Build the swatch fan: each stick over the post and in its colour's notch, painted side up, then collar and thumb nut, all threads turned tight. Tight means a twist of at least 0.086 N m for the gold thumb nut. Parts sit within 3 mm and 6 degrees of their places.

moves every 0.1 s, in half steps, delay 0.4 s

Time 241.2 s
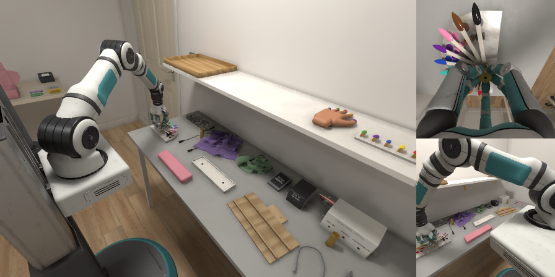C534 R430665529500600500409500542020t500483646i516494647m511514646r489516645l482495647e418542447

R501500497500606500500
R501500497500606500500
R501500497500606500500
R501500497500604500500
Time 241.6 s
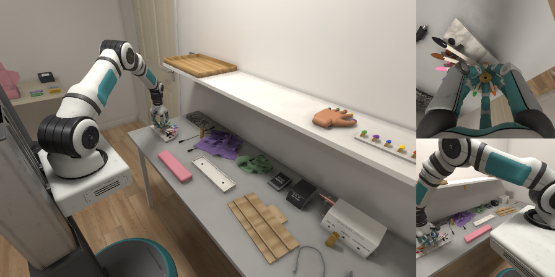C534 R430665529500600500465500594020t500483646i517494647m511514646r489516645l482495647e418542447

R500500496500604500500m493489494r503495498l515501493
R500500496500606500500
R501500497500606500500
R501500497500604500500
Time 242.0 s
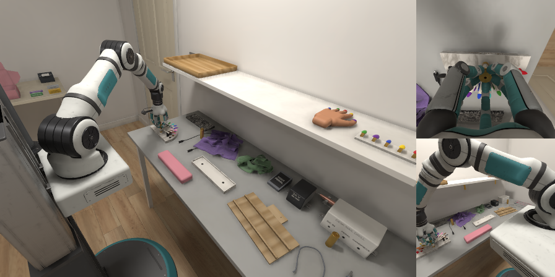C534 R430665529500600500542500591020t500483646i517494647m511514646r489516645l482494647e418542447

R500500496500604500500
R500500496500606500500
R501500497500606500500
R501500497500604500500
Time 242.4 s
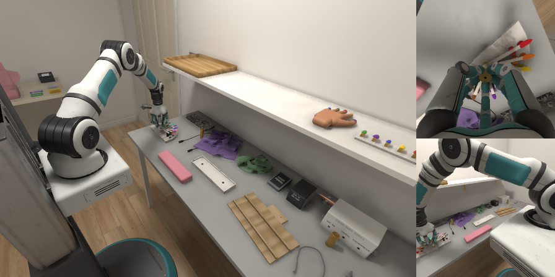C534 R430665529500600500593500535020t500482646i516494647m510514646r488516645l482494647e418542447

R500500496502604499500
R500500496502604499500
R501500497500604500500
R501500497500590500500
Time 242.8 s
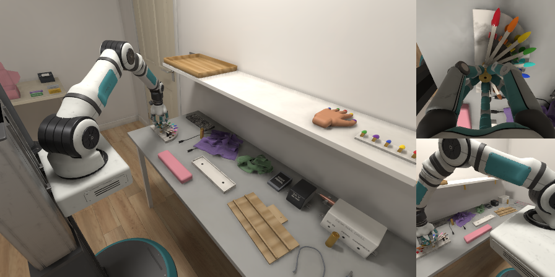C534 R430665529500600500591500459020t500483646i516494647m510514647r488516645l482494647e418542448

R501500497500570500500
R499500498500542500500
hold
hold
